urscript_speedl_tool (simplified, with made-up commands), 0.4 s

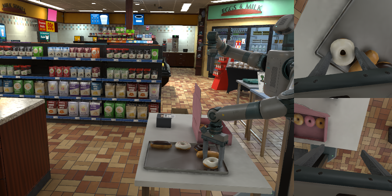R 495 215 1896, 0 100 0, 6 0 100, 128. L 351 606 1154, 0 100 0, -67 0 75, 78. Base. Camera 630, 0 23 97, 100 -2 0

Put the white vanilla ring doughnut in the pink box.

right: speedl(in_tool([0.000, 0.000, 0.000, 0.00, 0.00, 0.00]), a=5)
right: rq_move(0)
left: speedl(in_tool([-0.031, 0.020, -0.159, 0.00, 0.00, 0.00]), a=5)
left: rq_move(100)
set_base([0.000, 0.000, 0.000])
